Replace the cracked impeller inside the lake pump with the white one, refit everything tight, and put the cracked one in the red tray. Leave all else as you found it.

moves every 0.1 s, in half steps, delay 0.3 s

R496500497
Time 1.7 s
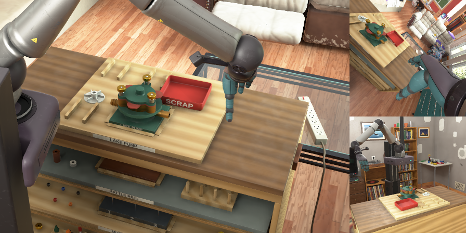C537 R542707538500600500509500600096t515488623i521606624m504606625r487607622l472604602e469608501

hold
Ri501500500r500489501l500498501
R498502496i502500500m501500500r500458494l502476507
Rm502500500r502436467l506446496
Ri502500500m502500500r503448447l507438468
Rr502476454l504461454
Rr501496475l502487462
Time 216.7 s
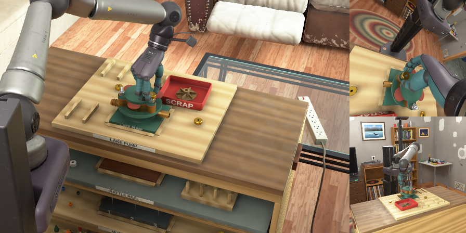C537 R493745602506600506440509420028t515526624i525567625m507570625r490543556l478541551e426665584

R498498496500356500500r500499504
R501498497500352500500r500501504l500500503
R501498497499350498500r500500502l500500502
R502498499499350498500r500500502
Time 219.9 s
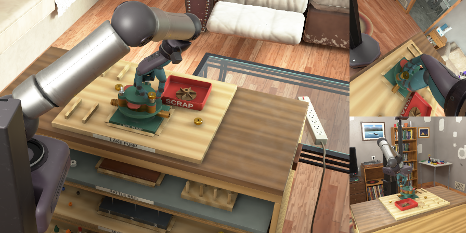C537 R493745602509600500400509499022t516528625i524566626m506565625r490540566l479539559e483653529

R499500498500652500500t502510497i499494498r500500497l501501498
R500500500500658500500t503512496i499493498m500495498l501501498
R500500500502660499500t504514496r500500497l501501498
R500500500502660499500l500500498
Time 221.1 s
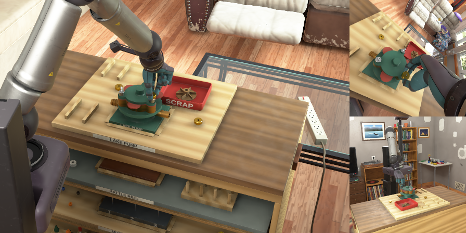C537 R493745602495599490537511592019t514530624i524564625m506563624r490541558l478541552e452627526

hold
hold
R499500498500522500500t506519494i498491497m499493498r500501500
R499502498498546501500t507524492i498489497m499491497e434510587
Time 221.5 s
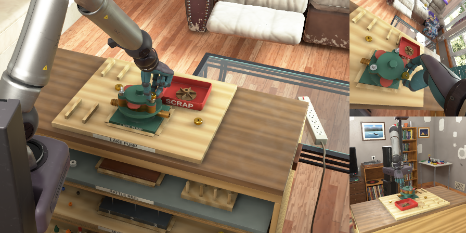C537 R493745602494600493554509583019t514530624i524564625m506563624r490542556l478541551e446625530

R499500498500564500500t507524491i498489496
R499500498499572498500t506525491i498487496m500491497e390526617
R499500498499574498500
R499500498499574498500
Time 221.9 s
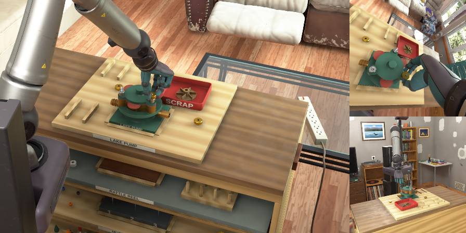C537 R493745602493600493562510578019t515530624i524564625m506563624r490543556l478541551e442625534

R500500500499574498500
R500500500499574498500
R502500499499576498500
R502500499499576498500
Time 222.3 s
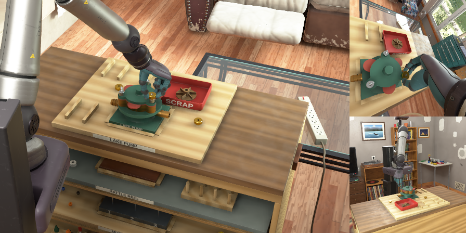C537 R493745601491599496588510547018t515530624i524564625m506562624r490543556l478541551e425627547

R501500497499576498500t508525490
R499500498499574498500
R501500497499574498500
R501500497499574498500t510525491m499490496
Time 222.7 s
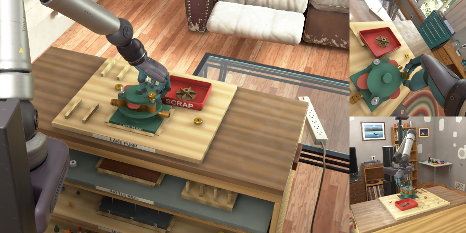C537 R493745602490600500599510507018t513530624i524563625m506563624r490543556l478541551e409635560

R501500497500576500500
R501500497500574500500
R501500497500560500500
R501500497498546501500t512526491
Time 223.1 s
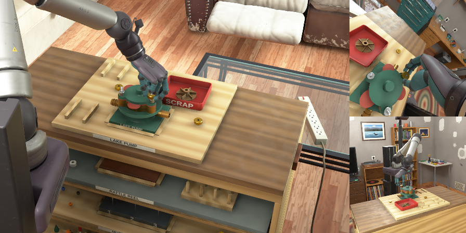C537 R493745602492600504594509467018t513530624i524563625m506563625r490543556l478541551e401645569

R501500497498534501500
R501500497500528500500t514526490
R500502496500496500500
hold
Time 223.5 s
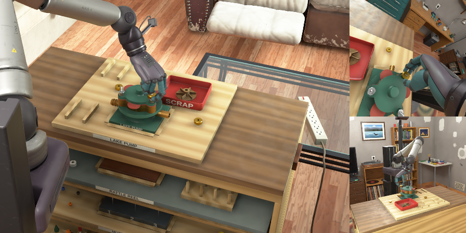C537 R493745602493600506577509436018t511530624i524563625m506563625r490543556l478541551e400653575

Rt515526490m500489495
hold
hold
Rt511520494i497490497m499492497
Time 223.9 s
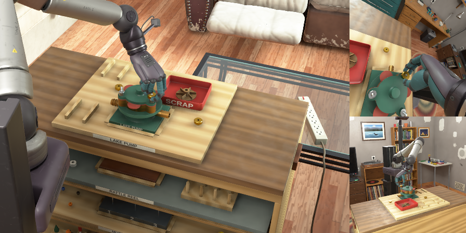C537 R493745602494600506574509433018t512530624i524563625m506563625r490543556l478541551e400654576

Rt504507498i499497499m500497499
Rt500499500i500501500m500501500
Rt500497500i500503500m500503500
Rt501495500i500505500m500505500
hold
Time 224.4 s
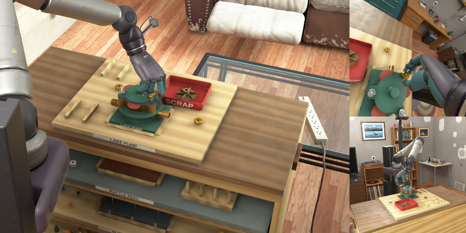C537 R493745602493600506575509435019t513530624i524563625m506563625r490543556l478541551e400653576

Rm500502500
Rt501499500m500501500r500498503l500500503
R501498497r500499503l500499503
R499482498500496500500t501500500r500498506l501498506
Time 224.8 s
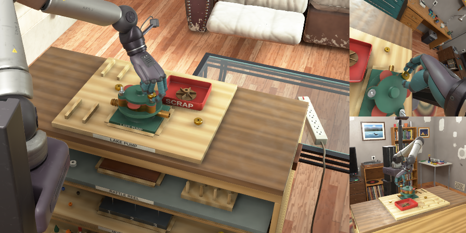C537 R493745602493600506575509434028t513525624i524568625m506568625r490543556l478541551e400653576

R497462504500488500500t501498500i499502500m500502500l501499504
R487446522500466500500l500500503
R471442546500444500500r500500502l500500502
R455458576502426499500r500500502
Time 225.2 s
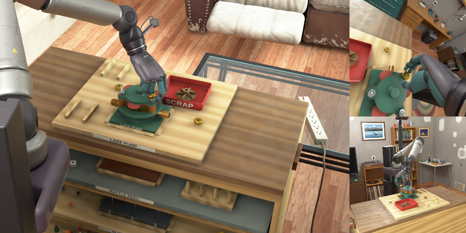C537 R493745602493600506575509435030t514524624i524569625m506569625r490542560l478540554e400653575

R441480596502414499500r500500502
R435504608500410500500r500500502l501500501
R434522611500408500500
R434538611500408500500
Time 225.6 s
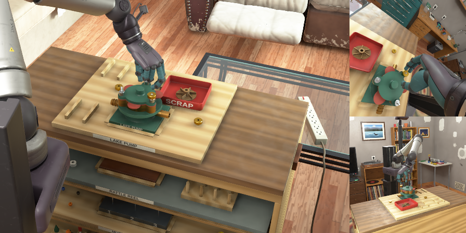C537 R490737606492600504587509451033t514523624i523571625m506570625r490541563l478540558e397646569

R438552604503406501500l500499501
R440566599503406501500
R444576590503408501500
R452590579503410501500
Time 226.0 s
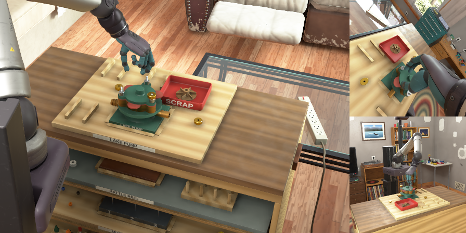C537 R478738626491600499599509506033t514523624i523571625m506570625r490541565l479540559e397642565

R460598564501412502500
R475594544501424502500
R487580524503440501500
R495552509503462501500
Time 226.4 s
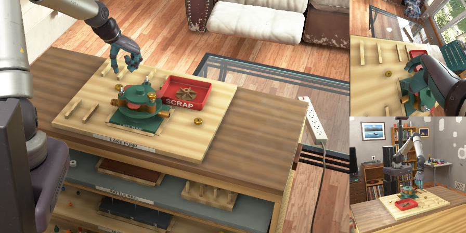C537 R468750642492600494583510555033t514522624i523571625m506571625r490541565l478539560e406642567

R500528500503482501500
hold
hold
hold
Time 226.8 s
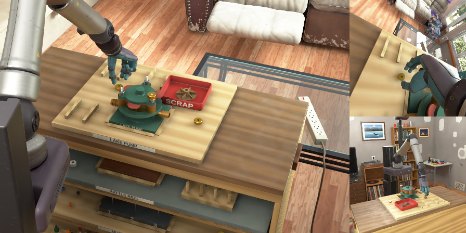C537 R465763649495600492557510582033t514522624i523571625m506571625r490541565l478539560e423645570

hold
hold
hold
hold
R503500496
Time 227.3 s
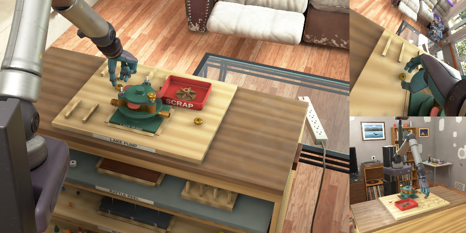C537 R465765649495600492555510583033t514522624i523571625m506571625r490541565l478539560e425645570

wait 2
R500516496
R499528494502498499500
R497534495
R497528495
R498518496
hold
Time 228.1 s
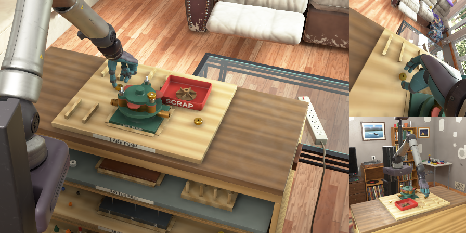C537 R465766649495600492554509583033t514522624i523571625m506571625r490541565l478539560e425646571

hold
Rt501505500i500495500m500495500
Rt501511500i500489500m500489500
hold
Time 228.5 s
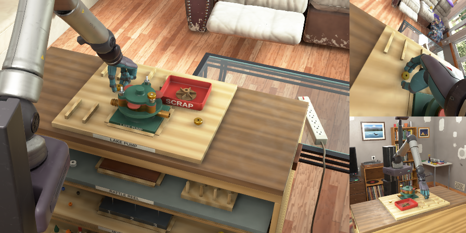C537 R465770648495600492554509584033t514522624i523571625m506571625r490541565l478539560e426648572

Rt500501500i500499500m500499500
Rt501507498i499499499m500500499r500500499l501501498
Rt501514495i499496497m500497497r500500497
Rt501516495i499493497m500495497l501501497
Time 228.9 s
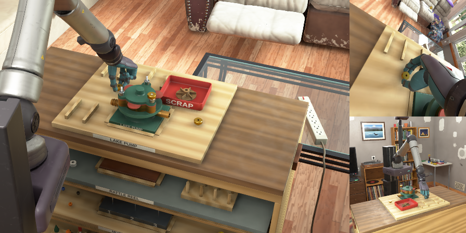C537 R465770648495600493554509584021t515528625i524564626m506563625r490541565l478539560e426648572

Rt501515496i499490497m500492497r500500497
Rr500500497l501500498
Rl500500498
Rr500500497l500500498
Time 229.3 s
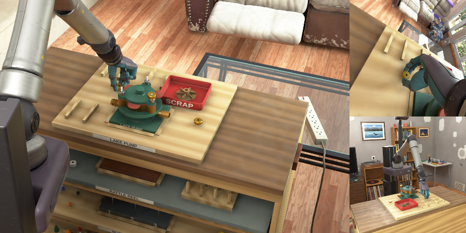C537 R465770648495600493554509584020t515531623i524566625m506564624r490541563l479540558e426648572

Rm499494498l500500498
hold
Rr500501497l500501498
hold
R502490495500488500500
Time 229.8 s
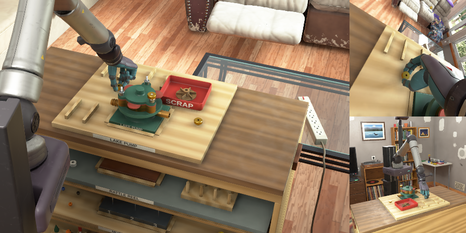C537 R465770648495600493554509584019t515530624i524564625m506563624r490541560l479540554e426648572

R501470493501466502500r500501499l500501498
R503452487501440502500
R504444480501416502500e660494432
R505440475500400500500e676514419
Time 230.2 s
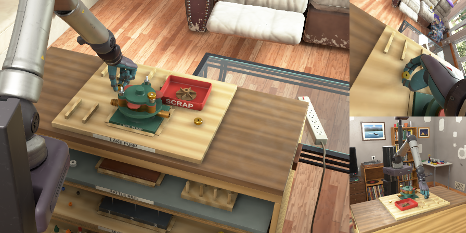C537 R464770648495600492553509584019t515530624i524564625m506563625r490541557l478541552e427648572

R505440466501386502500e680538413
R508436458503376501500
R510436448504368503500
R512440443504366503500
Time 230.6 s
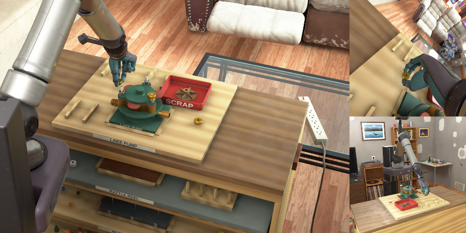C537 R464763646498599490516510598019t515530624i524564625m506563625r490542556l478542551e449643560

R511446437502364504500
R510452435502364504500
R510456430499364503500
R509460428499364503500
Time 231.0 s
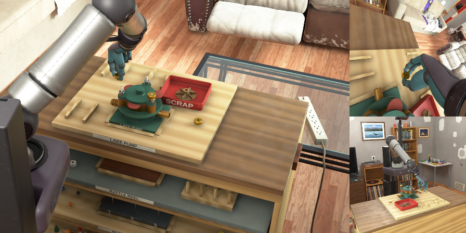C537 R465753639506599492448510585019t515530624i524564625m506563625r490542556l478542551e473649544

R508464427499364503500
R507468425498364501500
R508472422498364501500
R508476422498366501500
